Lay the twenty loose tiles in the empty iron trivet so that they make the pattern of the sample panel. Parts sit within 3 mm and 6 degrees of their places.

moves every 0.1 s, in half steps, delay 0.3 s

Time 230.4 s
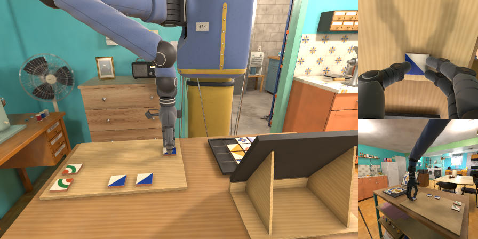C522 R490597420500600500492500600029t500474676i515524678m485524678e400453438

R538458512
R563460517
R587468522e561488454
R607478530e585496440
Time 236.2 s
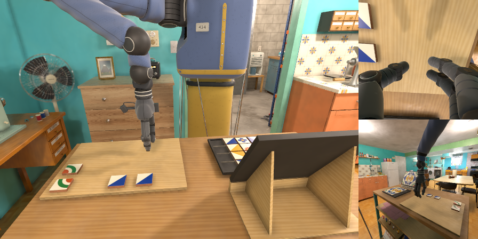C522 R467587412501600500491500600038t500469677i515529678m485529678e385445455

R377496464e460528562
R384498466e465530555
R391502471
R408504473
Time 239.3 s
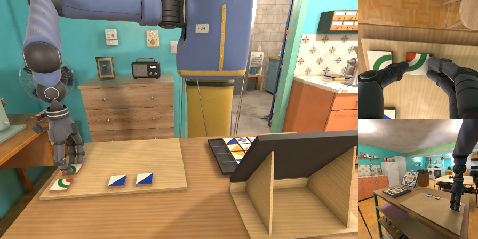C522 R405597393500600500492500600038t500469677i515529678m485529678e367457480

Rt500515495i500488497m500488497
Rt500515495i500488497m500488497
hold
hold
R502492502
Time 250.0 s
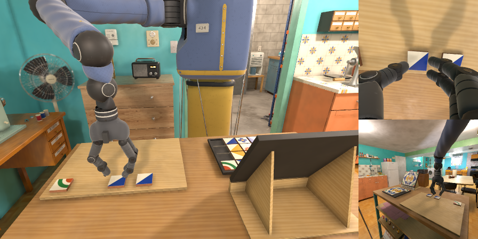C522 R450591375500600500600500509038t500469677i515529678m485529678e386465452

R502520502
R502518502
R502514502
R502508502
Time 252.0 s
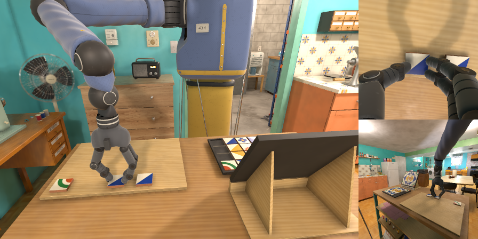C522 R451596375500600500600500509029t500474677i515525678m485525678e386468452

R609478537500452502500e540486458
R622486543500444500500e545490453
R627492546502440500500
R627496546502440500500
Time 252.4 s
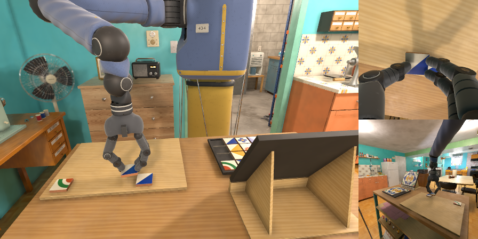C522 R463588380500600500596501529029t500474677i515525678m485525678e389463448

R627500546500442500500e568500444
R626496544500442500500
R625496546502440500500
R624496544502440500500
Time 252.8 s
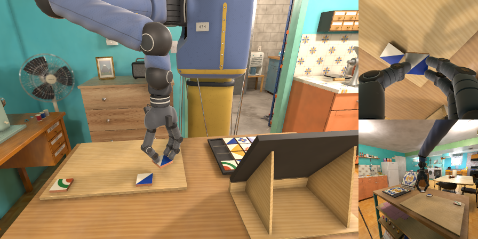C522 R490586389499600500573501568029t500474677i515525678m485525678e402462436

R620502543500444500500e587504448
R611504541500448498500e587504456
R596510536500456498500e576510465
R576516530502464500500
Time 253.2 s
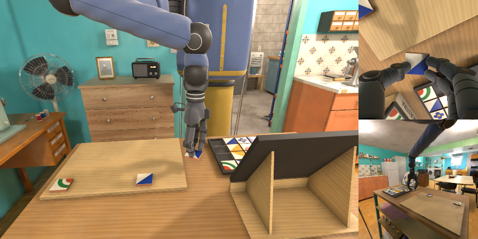C522 R514586398499600500541501591029t500474677i515525678m485525678e421461423

R558512520500474500500
R540516516500482500500
R525514509500490498500
R513510505500494498500
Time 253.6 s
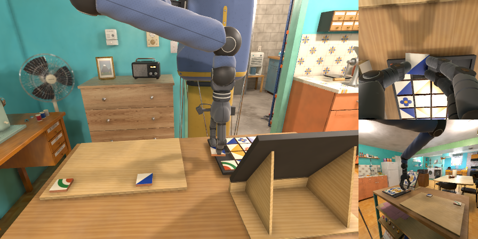C522 R539588406500600500501500600029t500474677i515525678m485525678e440462414

hold
hold
hold
R505502503500502500500
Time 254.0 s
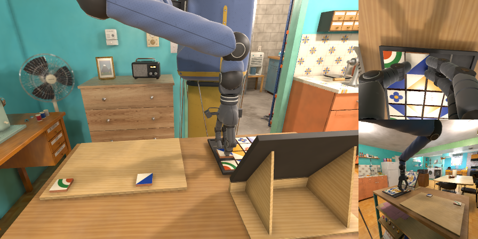C522 R545592408500600500492500600029t500474677i515525678m485525678e445465412

R505506503
R504508501
R502508502
R500508502
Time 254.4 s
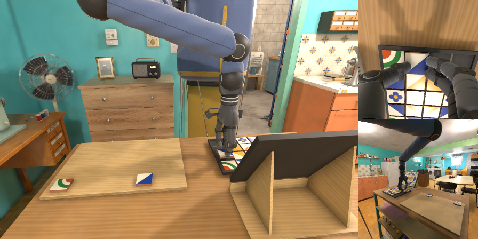C522 R545593409500600500492500600029t500474677i515525678m485525678e446466412

R500508502
R502506502
R502508502
hold
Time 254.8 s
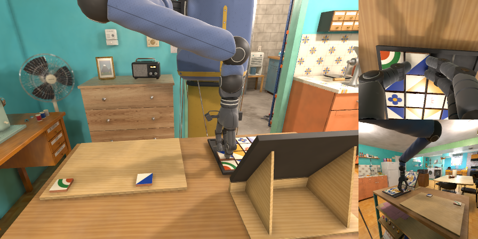C522 R545595408500600500492500600029t500474677i515525678m485524678e446467412

R500506502
hold
hold
R500500502
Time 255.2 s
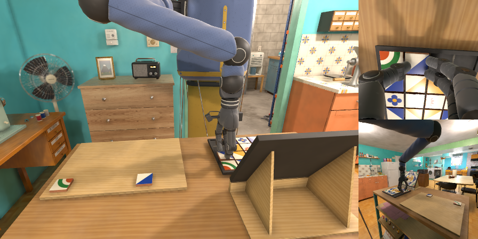C522 R545595409500600500492500600029t500474677i515524677m485524678e446468412

R500494502
R500488502
R502482502
R503484503
R503488503
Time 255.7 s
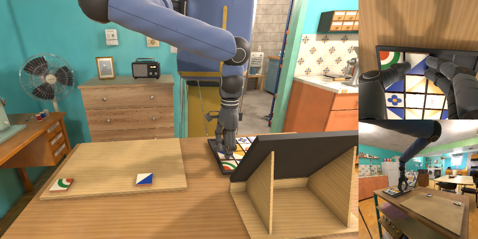C522 R545595408500600500492500600029t500474677i515524678m485524678e446467412

hold
hold
hold
R502500500501500496500
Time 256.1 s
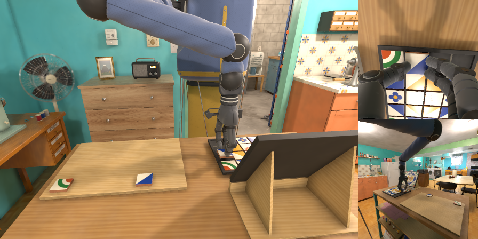C522 R545592409500600500492500600029t500474677i515524678m485524678e445466412

R500502502502500489500
R498506502
R500510502
R504510501
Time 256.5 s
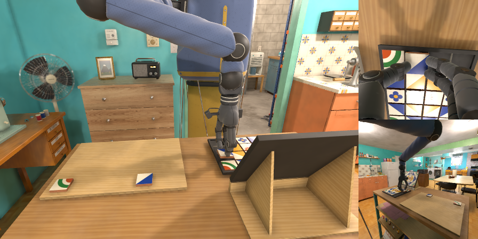C522 R545592409501600500492500600029t500474677i515524678m485524678e444466412

R502508502
R500506502
R500504502
hold
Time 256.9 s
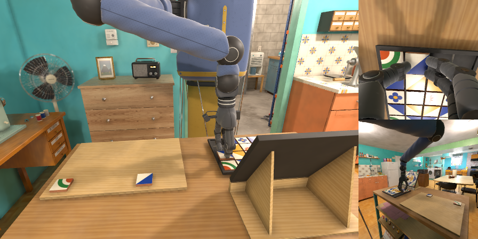C522 R545595409505600501492500600029t500474677i515524678m485524678e441469414

hold
hold
Rt500514495i500490497m500490496
Rt500507497i500495498m500496498
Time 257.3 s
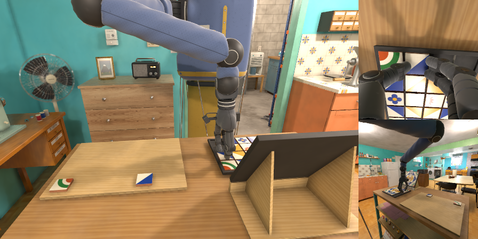C522 R545596409505600500492500600029t500474677i515524678m485524678e441470414

Rt500500499i500502500m500502499
Rt500497500i500504500m500504500
Rt500496500
hold
R504494501t500499500
R502488502
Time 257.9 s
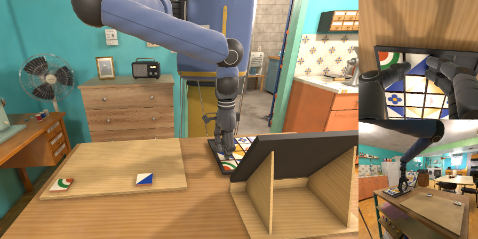C522 R545596409505600500492500600029t500474676i515525678m485525678e441470414

R494478499t500499500i500501500m500502500
R480468492
R460466484m500501500
R439472475e444466525
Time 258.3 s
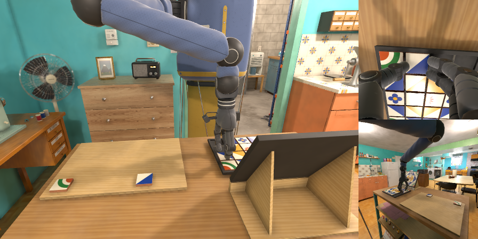C522 R545595409505600500492500600036t500470676i515528678m485528678e441469414

R417478465500500502500e434470533
R401484458499500504500e423480540
R392492456e418488547
R389492451e424484545
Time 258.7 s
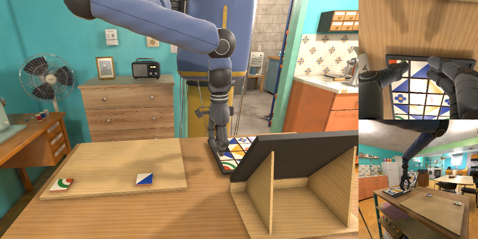C522 R536589405505600500492500600038t500469676i515529678m485529678e432463417

R390500455501500504500
R389494453499500504500
R394502458499500504500
R398498457e451494539
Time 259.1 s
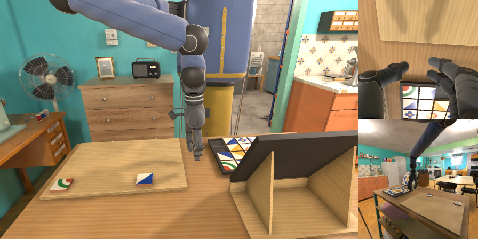C522 R515587396504600500492500600038t500469676i515529678m485529678e415459427

R410504463499500504500e462494531
R424506472e471500525
R444508478e479504517
R460510484
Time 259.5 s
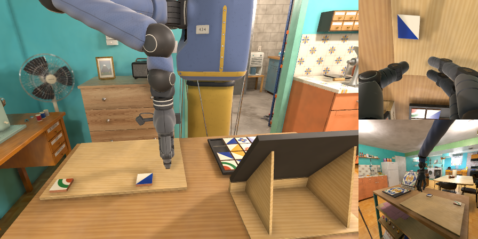C522 R488587384502600500492500600038t500469676i515529678m485529678e402457436

R475508489
R487508495
hold
R502498502
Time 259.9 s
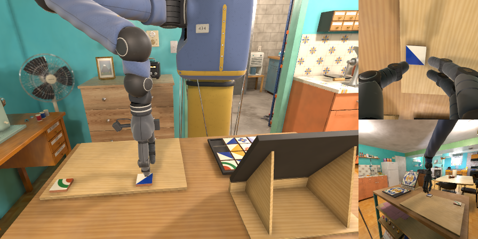C522 R474589379501600500492500600038t500469676i515529678m485529678e397457441

R502498502
hold
hold
R502508502
R502518502
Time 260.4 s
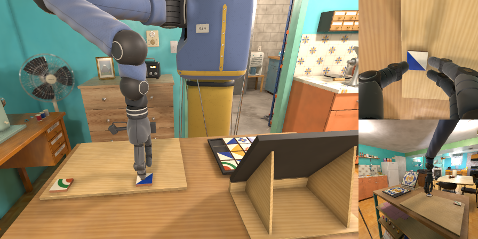C522 R472591378500600500492500600038t500469676i515529678m485529678e397458441

R502520502
R502518502
R503514503
R503508503
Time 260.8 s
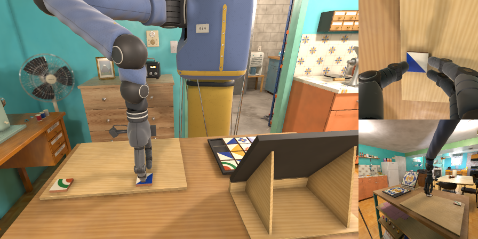C522 R472594378500600500492500600038t500469676i515529678m485529678e397459441

R502502502
hold
Rt500503500i500496500m500496500
Rt500511500i500489500m500489500
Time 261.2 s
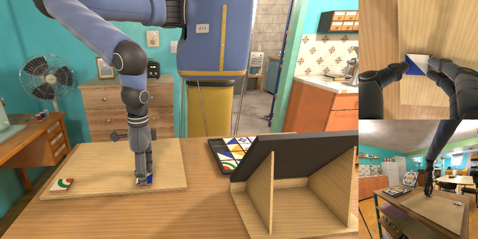C522 R472597378500600500492500600038t500469676i515529678m485529678e397461440

Rt500503499i500498499m500497499
Rt500509498i500492498m500492498
Rt500513495i500490497m500490497
Rt500514495m500490497
hold
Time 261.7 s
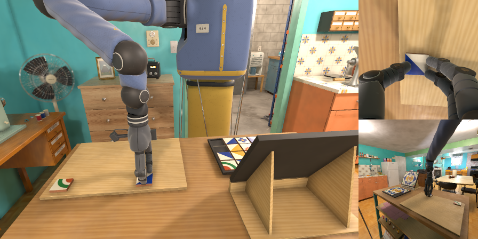C522 R472597378500600500492500600030t500473677i515525678m485525678e397461440

hold
R502494502
R505484503
R517468511
R533456521
R557458537
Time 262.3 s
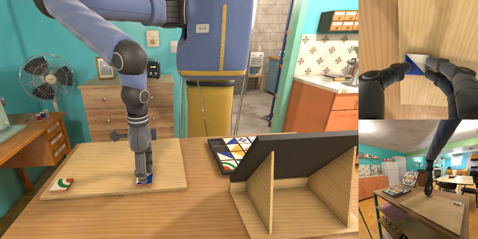C522 R472596378500600500492500600029t500474676i515524678m485524678e398461440

R578468548e528486477
R595478559
R606484565
R614492569
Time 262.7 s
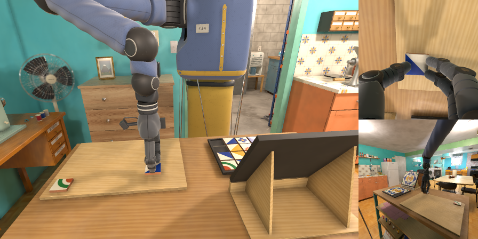C522 R479589382501600499492501600029t500474676i515524678m485524678e398458440

R614496571e565510453
R614498571e571512452
R614498571e576516453
R607502568e580518454
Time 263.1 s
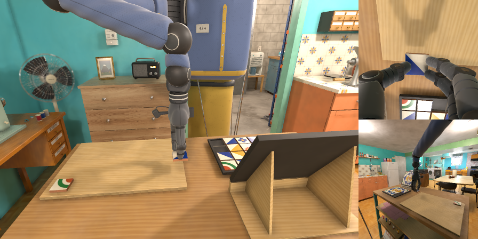C522 R504586398500600499492501600029t500474676i515524678m485524678e408458432

R600506564
R585510553
R569518544
R552514531
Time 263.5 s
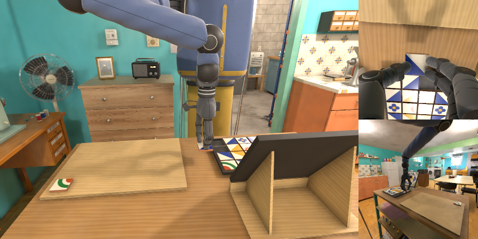C522 R528586413500600499492501600029t500474676i515524678m485524678e426460420

R538514522
R522514516
R512510510
hold
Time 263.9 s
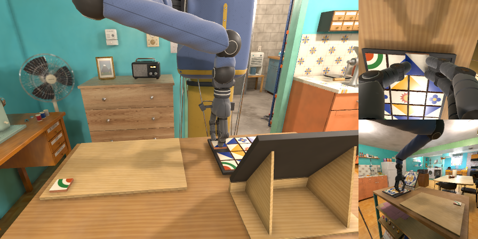C522 R541590421500600500492500600029t500474676i515524678m485524678e441465414

hold
R502498502
hold
hold
R504502501e504494499
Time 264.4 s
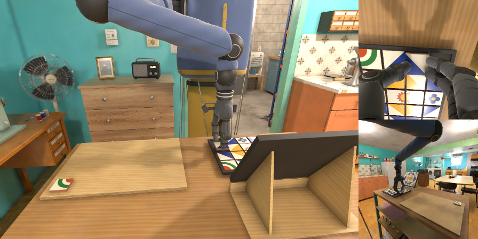C522 R544592423500600500492500600029t500474676i515524678m485524678e444468412

R505508503e507484496
R505508503e509480496
R503508503e506488499
R500508502e503496497
R500508502
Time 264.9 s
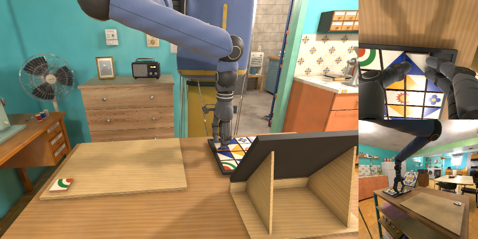C522 R544594423500600500492500600029t500474676i515524678m485524678e446466412

R500506502
R502502500
hold
hold
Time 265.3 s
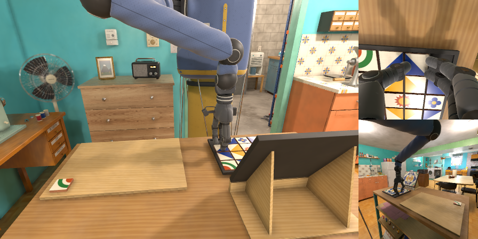C522 R544596423500600500492500600029t500473676i515524678m485524678e447464411

R502500502
hold
Rt500513496i500491497m500491497
Rt500506498i500496498m500496498
Rt500499500i500502500m500502500
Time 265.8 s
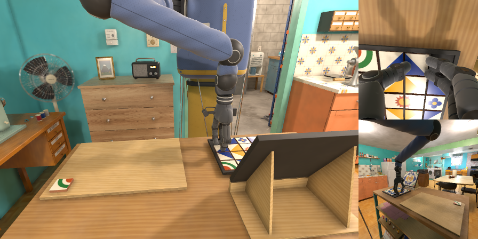C522 R544596423500600500492500600029t500473676i515524678m485524678e447465411

Rt500496500i500505500m500505500
Rm500505501
Ri500504501
R502494502i500501500m500501500
R502488502
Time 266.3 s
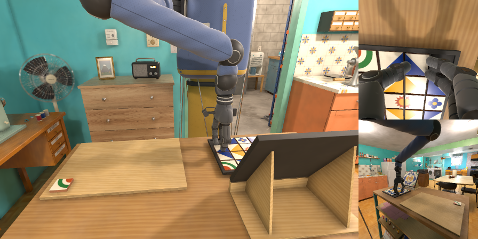C522 R544596423500600500492500600031t500472676i515526678m485526678e447465411

R494478499t500499501
R480466494i500501500
R460462486
R436468479
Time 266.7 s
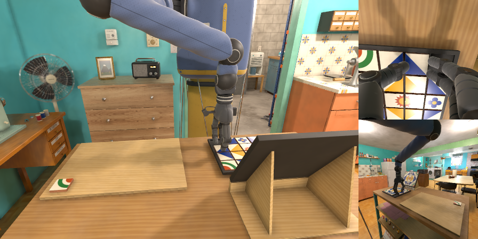C522 R544595423500600500492500600037t500470676i515529678m485529678e447464411

R415478470e414474539
R398484463e402474548
R389490461
R386494458
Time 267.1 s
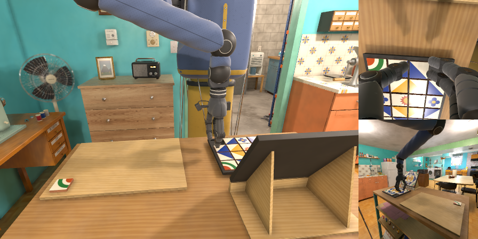C522 R535588420500600500492500600038t500469677i515529678m485529678e437458415

R389500461
R389496459e416488564
R389498459e424488562
R389496461e431494560
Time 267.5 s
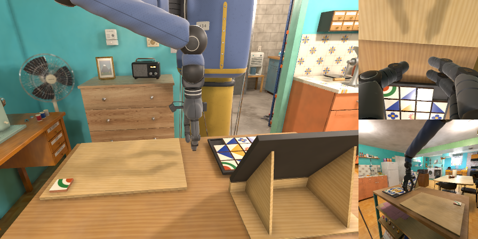C522 R511587411501600500492500600038t500469677i515530678m485529678e415454427

R389494459e435492559
R387500461e441496558
R387498459e449496554
R389496461e457498548
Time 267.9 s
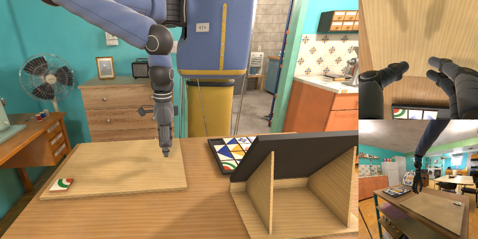C522 R485586401501600500492500600038t500469677i515530678m485529678e397451441

R389496459498500502500e461498546
R387498461e468500540
R387496461
R389494459
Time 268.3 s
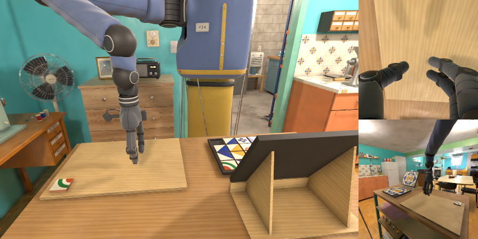C522 R460587392501600500492500600038t500469677i515530678m485529678e386450453

R391498461
R398500463e489504515
R409504469e492502510
R424506472
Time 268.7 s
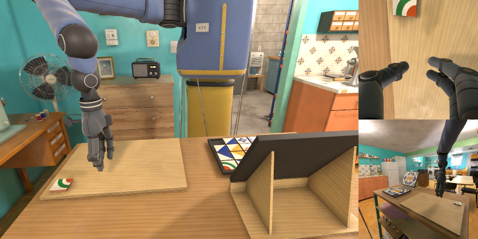C522 R437587384501600500492500600038t500469677i515530678m485529678e379450462

R442508480
R460508486
R475506491
R487506497
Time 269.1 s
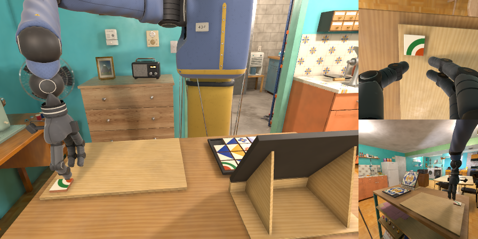C522 R413588375501600500492500600038t500469677i515530678m485529678e377450465

R496502501
hold
hold
hold
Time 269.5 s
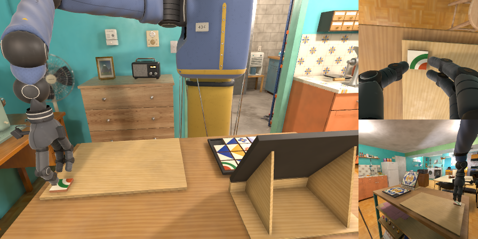C522 R406590372501600500492500600038t500469677i515530678m485529678e377452465

hold
R502508502
R502518502
R502522502
R502518502
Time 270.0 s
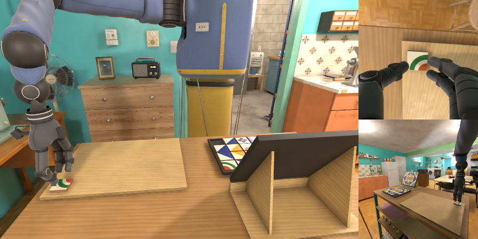C522 R406591372500600500492500600038t500469677i515530678m485529678e377452465

R502512502
R503506503
R503502503
hold
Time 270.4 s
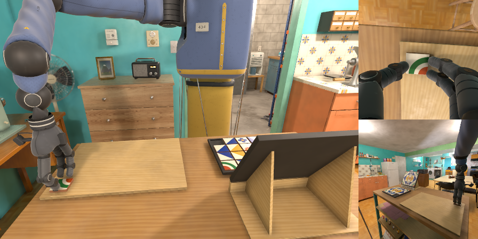C522 R406596372500600500492500600038t500469677i515530678m485529678e377454463

Rt500500499
Rt500506499i500492500m500492500
Rt500511500i500489500m500490500
Rt500504499i500498499m500498499
Rt500506498i500496498m500496498
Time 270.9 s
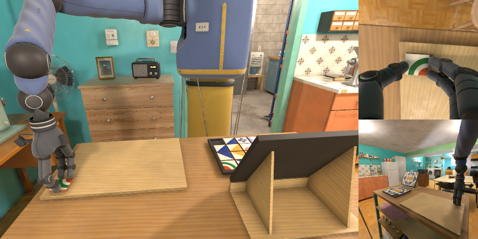C522 R406597372500600500492501600038t500469677i515530678m485529678e377455463

Rt500507497m500496498
Ri500496499
Rt500508498i500495499m500494499
Rt500509498i500494499
